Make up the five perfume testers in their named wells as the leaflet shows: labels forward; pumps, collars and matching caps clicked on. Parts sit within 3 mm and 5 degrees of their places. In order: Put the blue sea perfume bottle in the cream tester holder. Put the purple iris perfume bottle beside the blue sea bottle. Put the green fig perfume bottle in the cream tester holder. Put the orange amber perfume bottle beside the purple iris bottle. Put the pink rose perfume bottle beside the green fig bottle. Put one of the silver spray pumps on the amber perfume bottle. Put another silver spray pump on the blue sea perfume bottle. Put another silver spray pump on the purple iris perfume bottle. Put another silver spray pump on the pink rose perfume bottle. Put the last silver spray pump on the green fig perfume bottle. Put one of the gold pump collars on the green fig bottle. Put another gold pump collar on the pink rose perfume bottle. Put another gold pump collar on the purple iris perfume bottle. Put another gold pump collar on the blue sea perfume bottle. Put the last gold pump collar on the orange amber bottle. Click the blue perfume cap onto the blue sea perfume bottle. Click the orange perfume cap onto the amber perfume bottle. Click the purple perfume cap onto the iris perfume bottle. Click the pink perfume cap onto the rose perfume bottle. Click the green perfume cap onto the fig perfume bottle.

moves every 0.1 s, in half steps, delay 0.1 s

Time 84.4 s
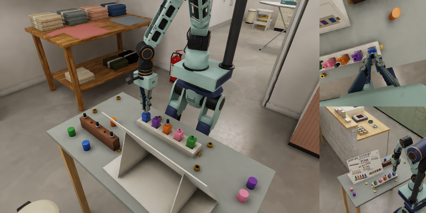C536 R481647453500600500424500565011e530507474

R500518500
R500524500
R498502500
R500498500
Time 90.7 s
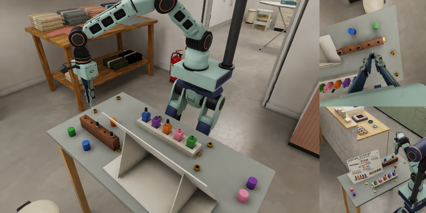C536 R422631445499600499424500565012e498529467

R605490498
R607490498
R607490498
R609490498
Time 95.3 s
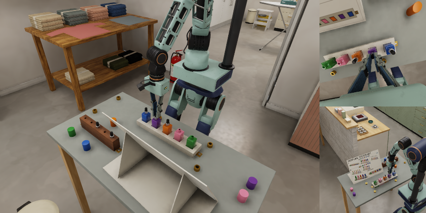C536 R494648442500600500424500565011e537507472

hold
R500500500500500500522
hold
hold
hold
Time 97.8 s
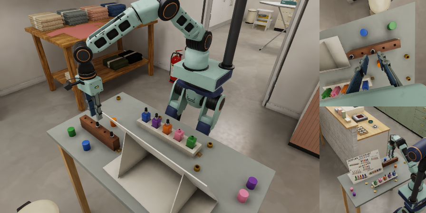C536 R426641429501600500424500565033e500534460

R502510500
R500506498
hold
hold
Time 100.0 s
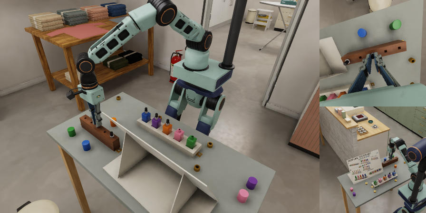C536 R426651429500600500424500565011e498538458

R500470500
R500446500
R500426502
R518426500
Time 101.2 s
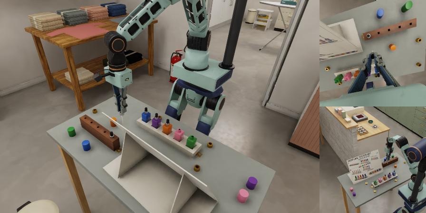C536 R459630426499600499424500565011e524514465

R602490491
R604492491
R604492491
R602490491
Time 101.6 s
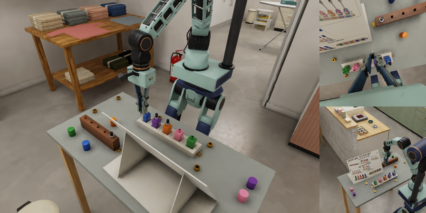C536 R481628424499600500424500565011e536507471

R602490491e548482526
R602492493
R602494493
R590500492
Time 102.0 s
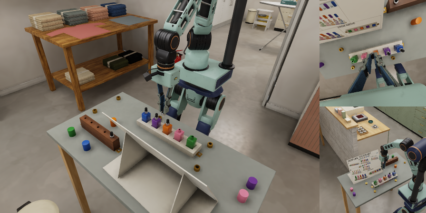C536 R504626421499600499424500565011e547503478

R569512494
R542522497
R516524499
R502518500
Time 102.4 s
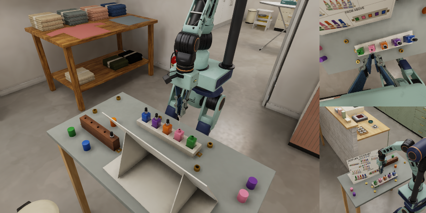C536 R519628420499600500424500565011e552502480

R498512500
hold
R500502500
hold
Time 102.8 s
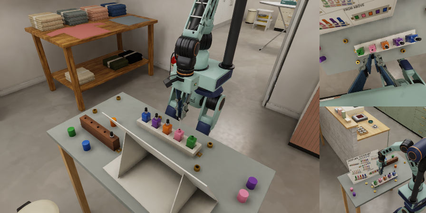C536 R519631420500600500424500565011e551503478

hold
R500500500498502502500
R500500500493502503500
R500500500493500505500
hold
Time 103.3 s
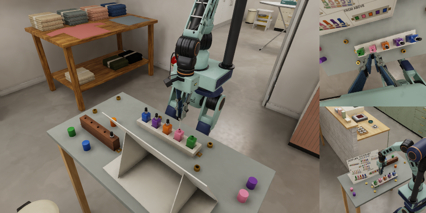C536 R519631420499600497424501565011e551502480

R500500498498500502500
R500500498
hold
hold
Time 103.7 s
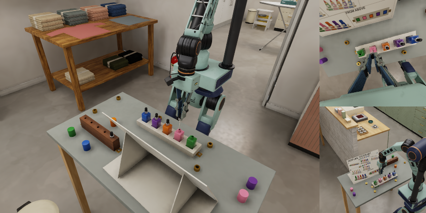C536 R519631420497600495424501565011e552502481

hold
R500500500495500503500
R502500502491500504500
R502500502489500504500
hold
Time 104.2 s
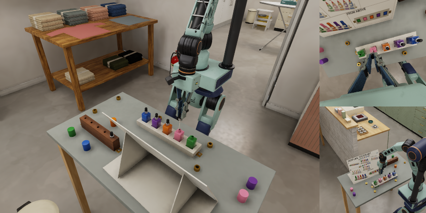C536 R520631420496600492424502565011e552501483

R500500498498500502500
R500500500498500502500
hold
hold
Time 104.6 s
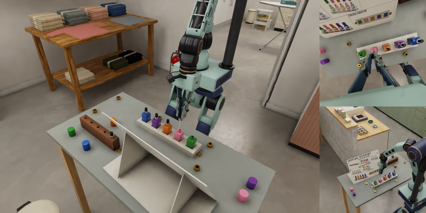C536 R520631420494599489424503565011e552500485

hold
R500500498496500501500
R500498500491500502500
R500498502489500502500
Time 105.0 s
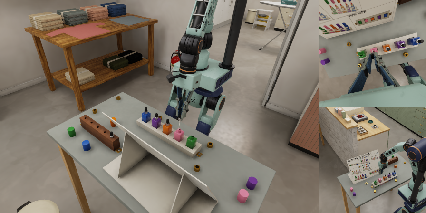C536 R520631420494599487424504565011e552500486

R500500502492500500500
hold
hold
hold
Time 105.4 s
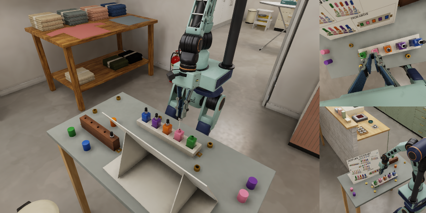C536 R520631420493598481424507565011e551499489

R500500498495500503500
R501500496493500505500
R499500496493500503500
R498500498495500503500
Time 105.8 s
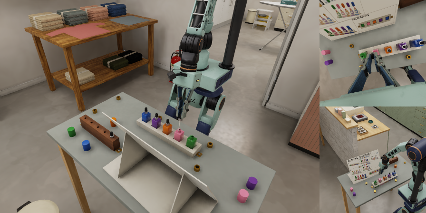C536 R520631420492597479424507564011e551498489

R500500498496500501500
hold
R500500500
hold
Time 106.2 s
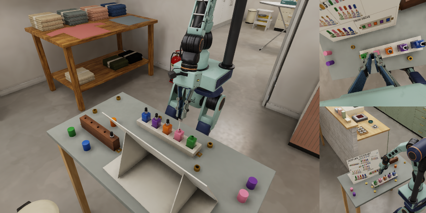C536 R520631419490596475424509564011e551498490

hold
R500500502497500503500
R500500502496500509500
R501500504494500511500
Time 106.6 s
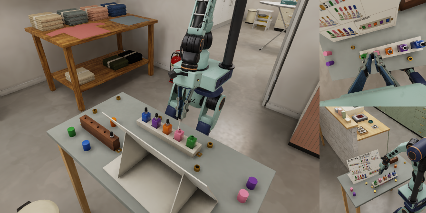C536 R519631419489596474424508564011e551498491

R502500502494500511500
R500500502494500507500
R500500500497500505500
R500500502497500503500
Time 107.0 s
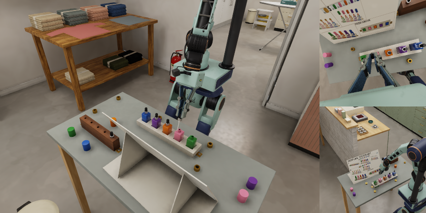C536 R520630420482594470423506564011e554497493

hold
hold
hold
R500500500495500503500
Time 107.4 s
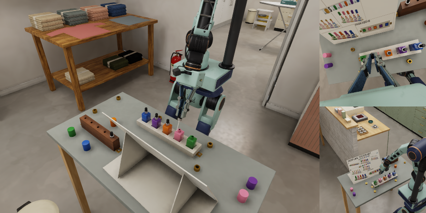C536 R520630420481593469423505564011e554497493

R500500500491500504500
R502500502489500504500
R500500502489500504500
R500500502491500504500
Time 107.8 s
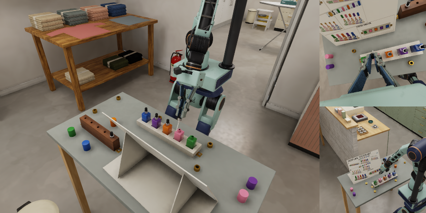C536 R520630420479591464423507563011e556497495

R502500500493500503500
hold
hold
hold
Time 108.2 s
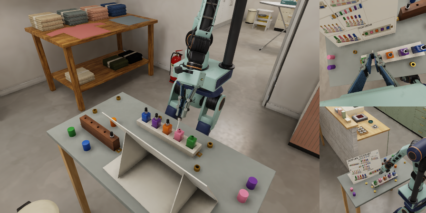C536 R520630420477589460423509563011e557497495

R500502500495500503500
R500500500491500506500
R500500500491500506500
R500500498495500505500
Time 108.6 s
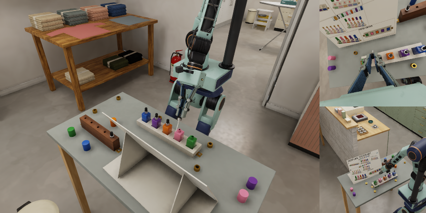C536 R520630420475586456422509562011e560497495

hold
R500500498500500502500
R498498498
hold
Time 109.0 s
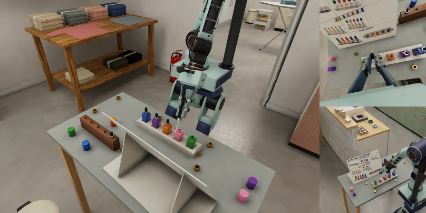C536 R520630420473585454422508562011e563498495

R500500500
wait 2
R500502500505500495500
R500502498512500492500
R497500497519500490500
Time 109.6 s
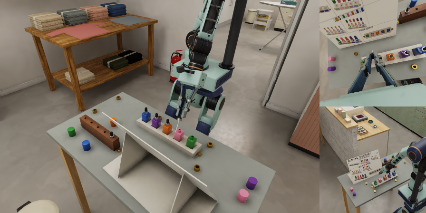C536 R520631420474586456422509562011e562498494

R498498498523500487500
R498498498528502483500
R498500498530500482500
R501500496530500482500
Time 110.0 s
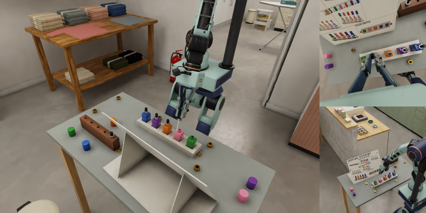C536 R519631419482594471424505564011e553497492

R501500496528500481500
R500500498524500485500e498518453
R500502500519500488500
R500502500514500493500
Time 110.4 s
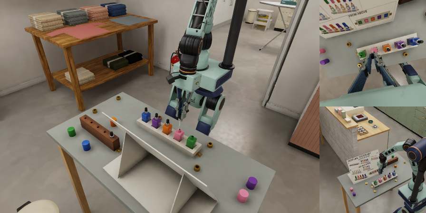C536 R519631419495600492424502565011e551501483

R498500500509500496500
hold
R500500500502500498500
hold
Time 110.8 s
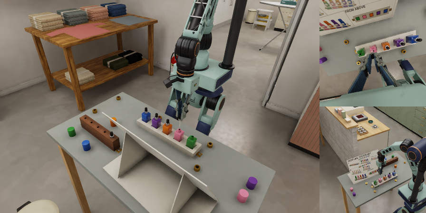C536 R519631419500600499424500565011e550503478

hold
hold
R502500502
R501500506
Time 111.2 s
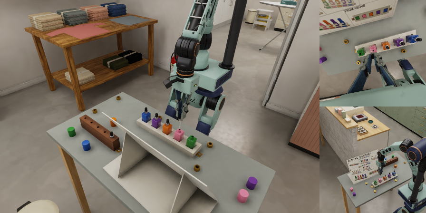C536 R519631419500600500424500565011e550503478

R501500506
hold
hold
hold
R502508502
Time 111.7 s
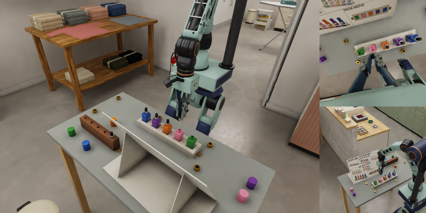C536 R519631420500600500424500565011e550503478

R501518504
R500534502
R500544500
R500546500
